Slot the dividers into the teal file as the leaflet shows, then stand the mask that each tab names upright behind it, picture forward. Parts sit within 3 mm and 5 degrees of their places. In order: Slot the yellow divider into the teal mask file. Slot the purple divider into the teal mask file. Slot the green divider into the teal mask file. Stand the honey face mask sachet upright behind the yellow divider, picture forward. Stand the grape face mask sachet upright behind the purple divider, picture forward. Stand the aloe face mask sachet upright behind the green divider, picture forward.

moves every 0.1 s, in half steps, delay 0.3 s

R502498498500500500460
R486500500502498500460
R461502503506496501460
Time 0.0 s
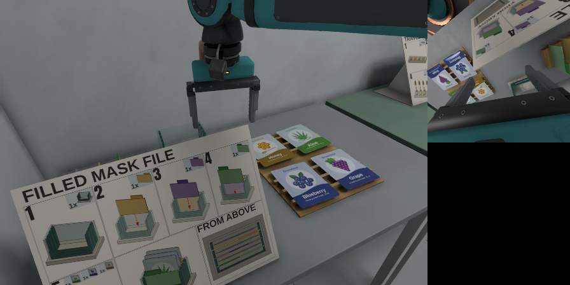C535 R502566365500600500401500486110

R424508506510492503460
R391512510514490504460
R366520513517486505479
R349526514519484505500
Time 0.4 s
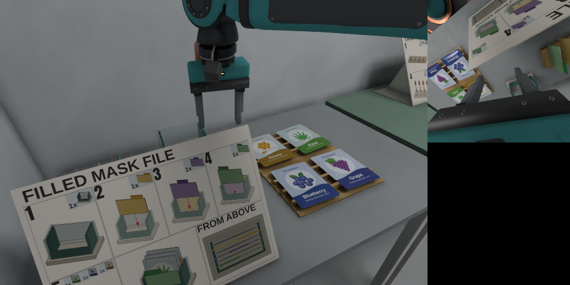C535 R499567366500600501401500485056

R344534515521484506500
R343540514521484507500
R342546513521484507500
R343552514521484508500
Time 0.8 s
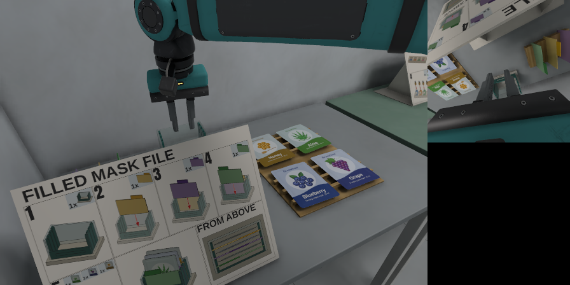C535 R477571368498599511403500477024

R346560513521484508500
R348564514518484508500
R356568512518486508500
R365568512516486508500
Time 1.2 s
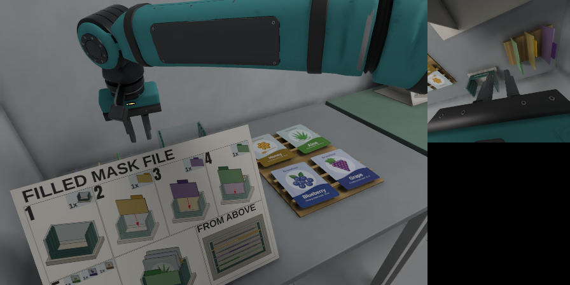C535 R451579371493597522405500469024

R389558510514488508500
R414546508512490507500
R446528504
hold
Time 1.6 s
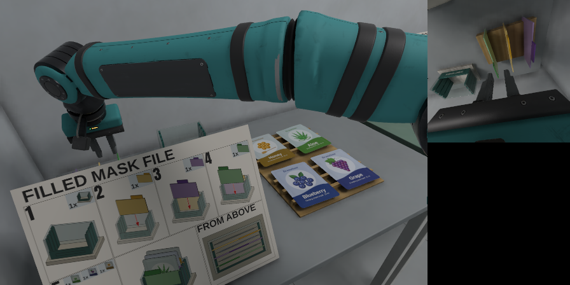C535 R427590373488594530408501461024

hold
hold
hold
hold
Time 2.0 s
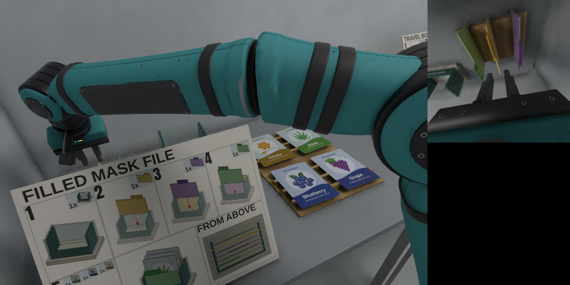C535 R418595374485593534409500458024

hold
R503494499
R505494498
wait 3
R501496498
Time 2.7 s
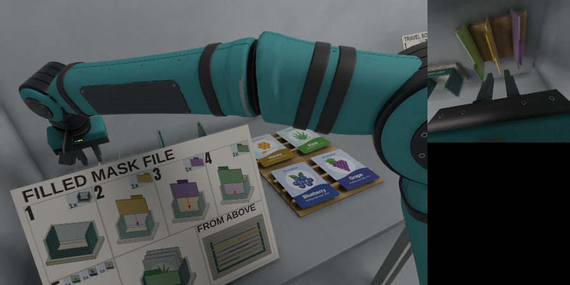C535 R418595374484593534409500458024

hold
R501500498
R503520499
R501544498
R501570498
R500582500
R501574498
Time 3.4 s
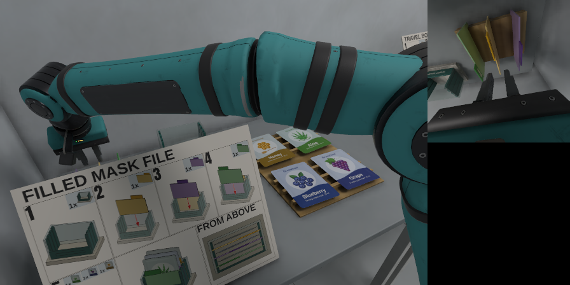C535 R418596374484593534409500458024

R503558499
R503534499
hold
hold
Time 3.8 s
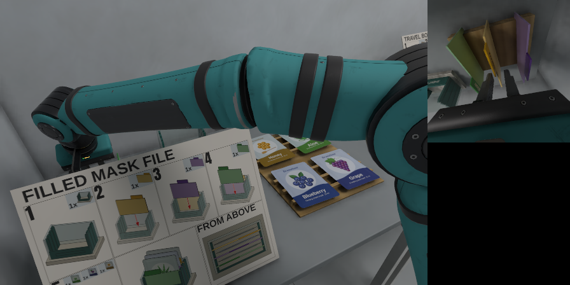C535 R418608374484593534409500458024

R502498496500500500476
hold
hold
hold
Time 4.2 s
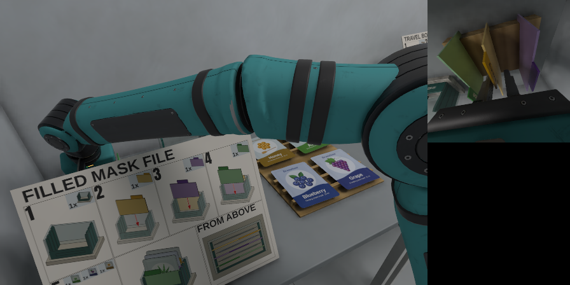C535 R418613374484593534409500458024

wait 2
R503474499
R503446499
R503408499
R504378502
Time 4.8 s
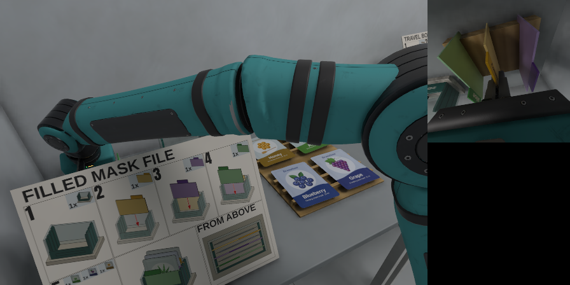C535 R418613374484593534409500458003

R511360510500492500500
R523356522500482500500
R540380542499464497500
R557414559499448497500
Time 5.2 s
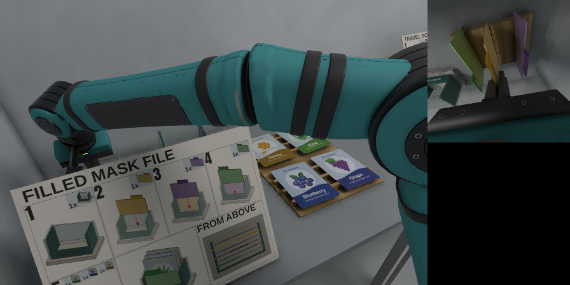C535 R418601374484593534409500458003

R567452572499438497500
R573474578500432497500
R575488579498432496500
R574492579499432496500
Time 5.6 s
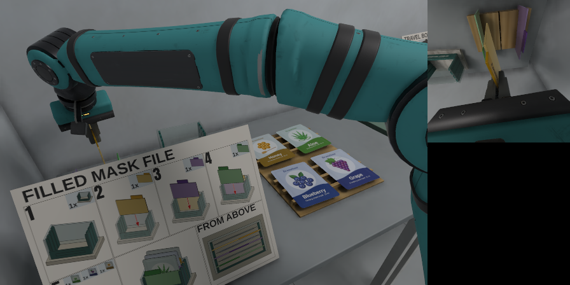C535 R423581380480593530418501443003

R575494578499432496500
R576494577500432496500
R578496577497432495500
R579494578498432494500
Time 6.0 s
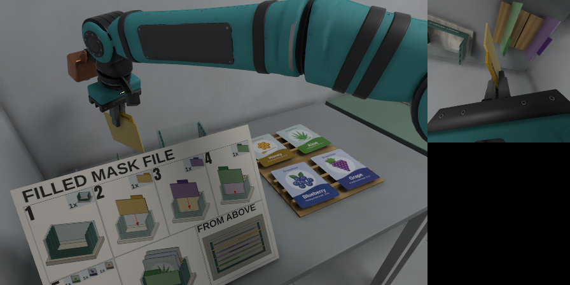C535 R433579391473594522441502419003

R579496577496432495500
R577494577497432494500
R575494572498436496500
R569494567498440496500
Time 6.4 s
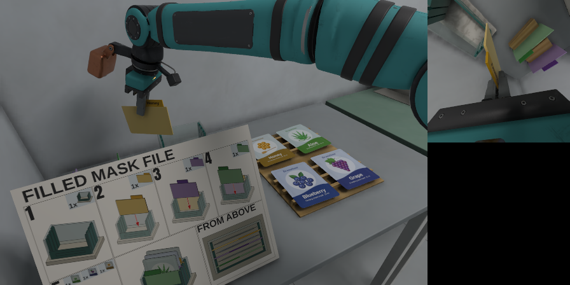C535 R447578406470595508481502402003

R555496554498452496500
R541496540501464496500
R525496523501480498500
hold
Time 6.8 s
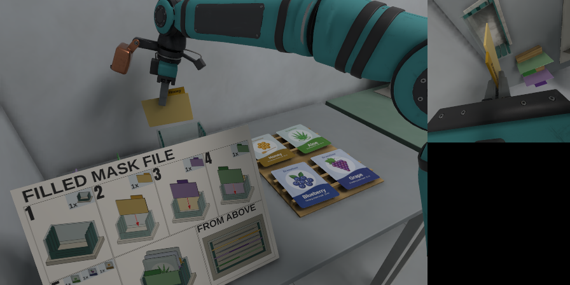C535 R459578418471596495518501402003

hold
hold
hold
R501510496500498500500
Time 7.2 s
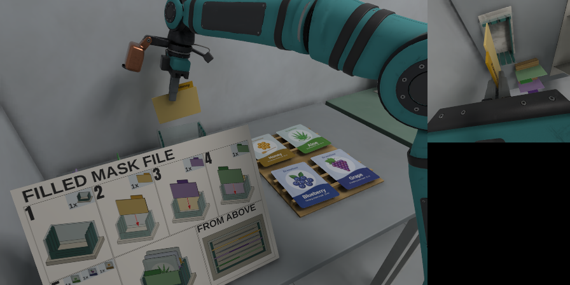C535 R464578423474596491533500406003

R500524494
R498534493
R498534493
R496528494
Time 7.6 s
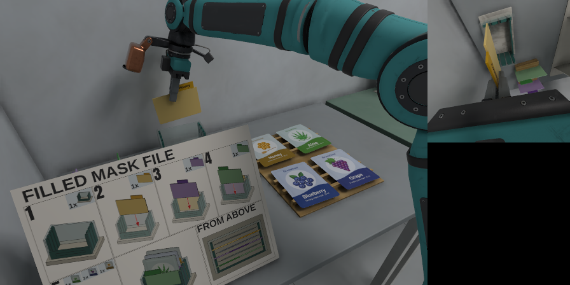C535 R464579424474596491534500406003

R496524494
R496520494499500502500
R499520497498500506500
R503522499497500507500
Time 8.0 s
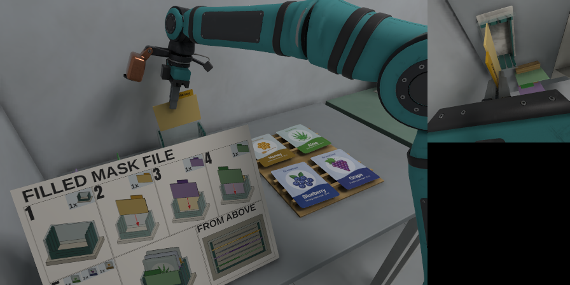C535 R463585423474596490534500406003

R508526501496500511500
R510532502497500514500
R511538500495500513500
R508552501
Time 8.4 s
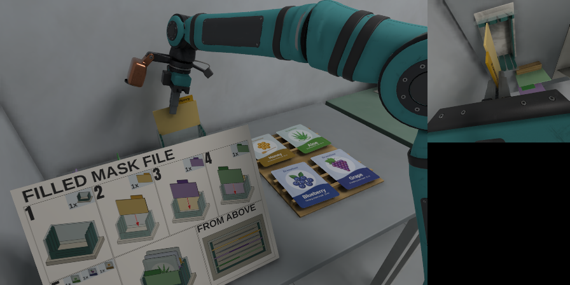C535 R462588422472595489534500406003

R506566500
R504574500
R503572497
R503556497
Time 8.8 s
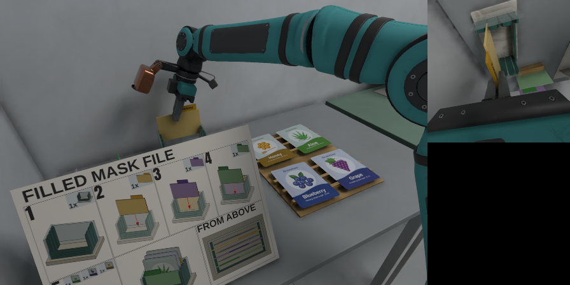C535 R464595423466593487534500406003

R503538497
hold
R503506499500498500500
hold
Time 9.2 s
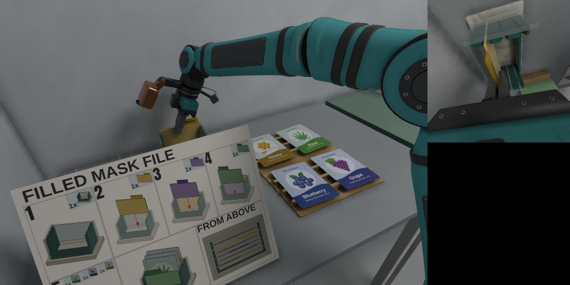C535 R464608423465593487534500406003

hold
hold
R503498497500500500510
R503496497
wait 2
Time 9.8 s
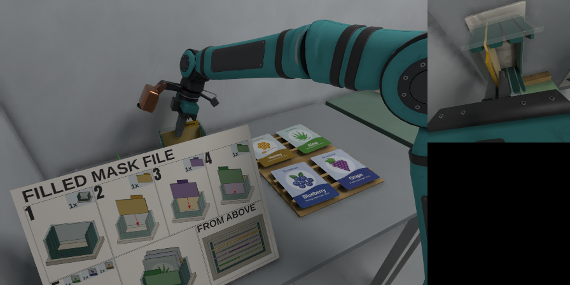C535 R464610423465593487535500406003

hold
R501496496
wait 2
R503496499
R503492499
R503474499
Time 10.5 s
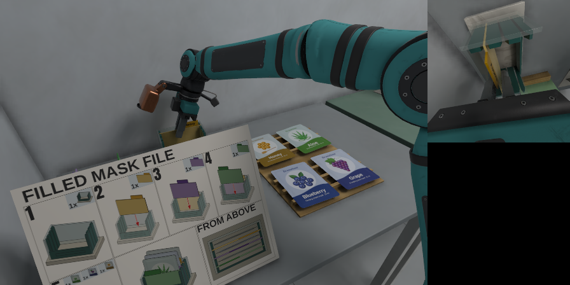C535 R464610423465593487535500406013

R501448496
R490420488500508500500
R474406473500520500500
R448428449500538500500
R427460429501552498511
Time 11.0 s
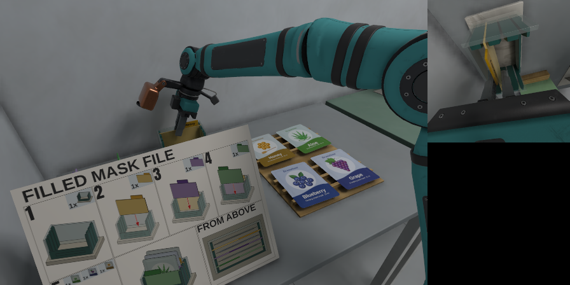C535 R464607423465593487535500406013

R411490418499562498500
R405502413498566498500
R404504410500568500500
R406502408500570500500
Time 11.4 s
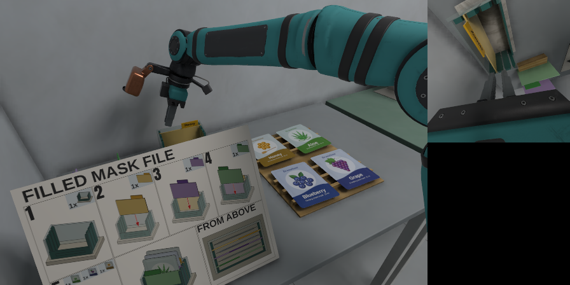C535 R457595416464593493518499402023

R407502409500570500500
R406504409500570500500
R407504409500568500500
R406504407500568500500
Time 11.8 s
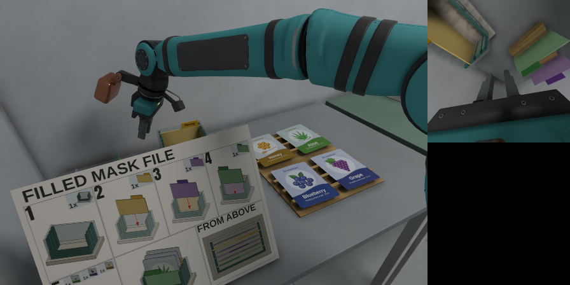C535 R443596404465594504484499401024

R408504406499568498500
R410504409499568498500
R415504412499566498500
R422504420501560499500
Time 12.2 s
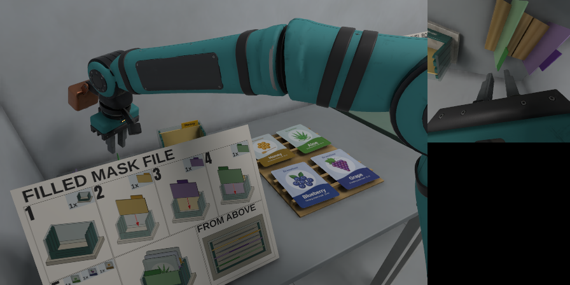C535 R427597389470594517447499415024

R438502434501548498500
R453500451500534500500
R475500471500520500500
R490498485
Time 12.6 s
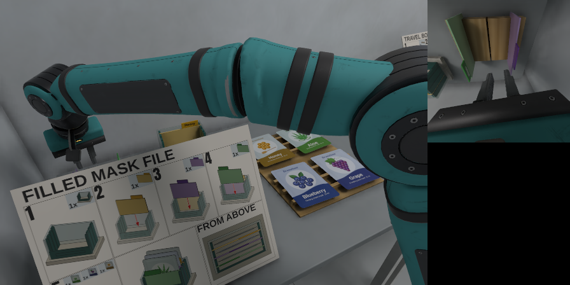C535 R411599373481594527417499444024

hold
hold
hold
R501516498
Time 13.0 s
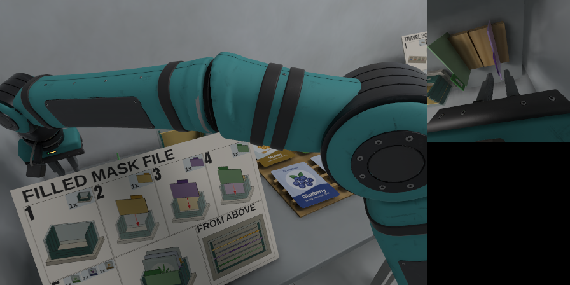C535 R405599367486594530410500457024

R501536498
R500556500498502499500
R502564501
R502558501
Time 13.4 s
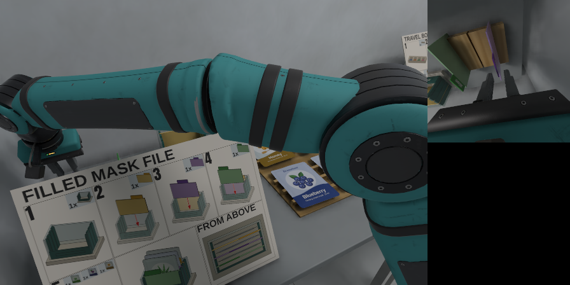C535 R405600367486594530409500458024

R502544501
R503524499
hold
hold
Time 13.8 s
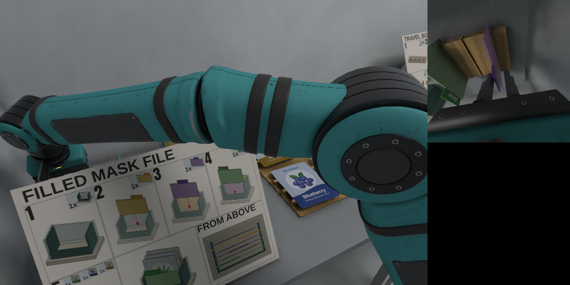C535 R404610367487595529409500459024

R503498499500500500476
hold
hold
hold
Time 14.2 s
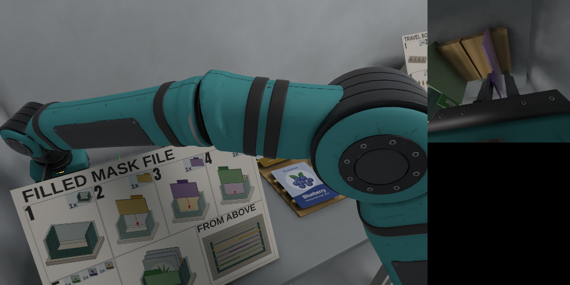C535 R404613367487595529409500459022

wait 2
R501474498
R501446498
R503406499
R506376501502498501500
R515358509500492500500
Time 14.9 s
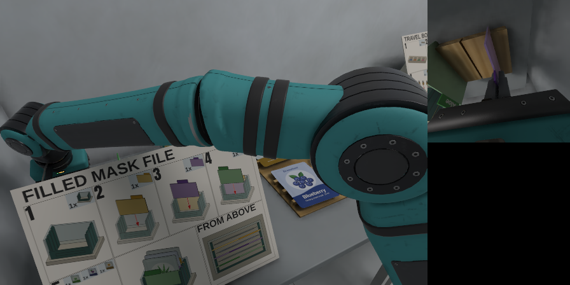C535 R404613367487595529409500459003

R529358522500480500500
R553382543498464499500
R574416561499448497500
R589450573498438496500
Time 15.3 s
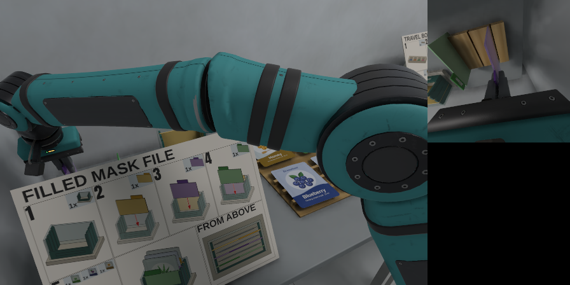C535 R405596368486595529409500457003

R599474578498434496500
R600488579498434496500
R601494580499432496500
R601494580499432496500
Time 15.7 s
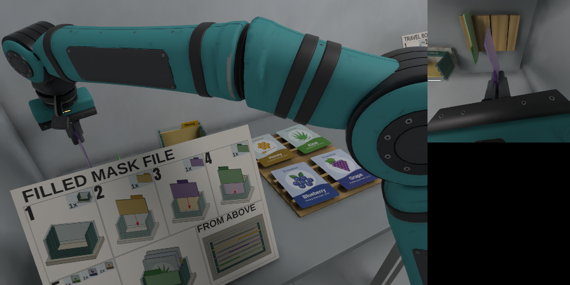C535 R415580376481595524423501436003

R602494582499432496500
R604494581498432496500
R603494579498432496500
R603496580498430494500
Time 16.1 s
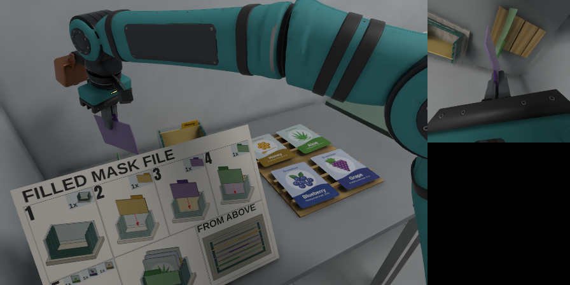C535 R431579390476596514453502412003

R603496578499432494500
R599494575497434494500
R591494569498440496500
R575494556498452496500
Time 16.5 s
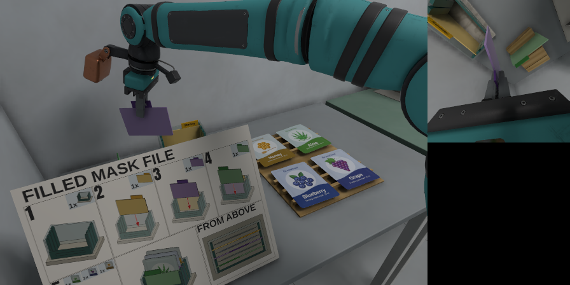C535 R448579403475597504490501400003

R556496539498466498500
R533496523499480498500
hold
hold
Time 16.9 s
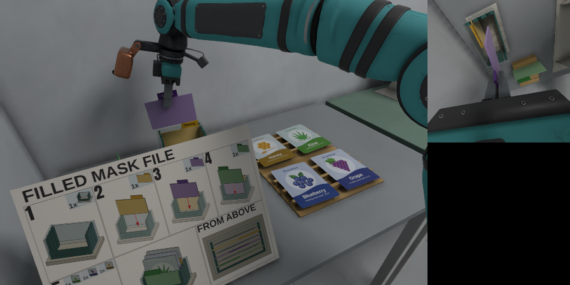C535 R462578415477597494525500403003

hold
hold
R501512496502498501500
R499526496
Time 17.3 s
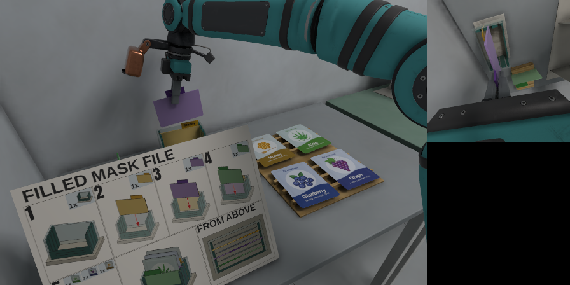C535 R466578418479597492533499406003

R498534495503498499500
R498534495
R496528494
R496524494
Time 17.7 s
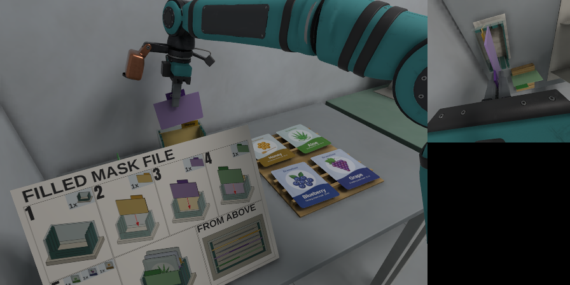C535 R466581418479597492534500406003

R495518496499500504500
R499520497498500506500
R504522500496500509500
R508526501498500512500
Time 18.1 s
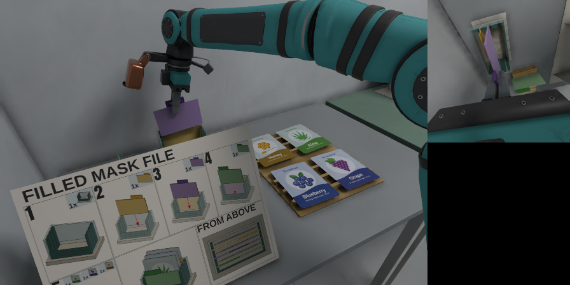C535 R465586417479598492535500406003

R510530502497500514500
R510540502496500511500
R508554501
R506568500498500506500
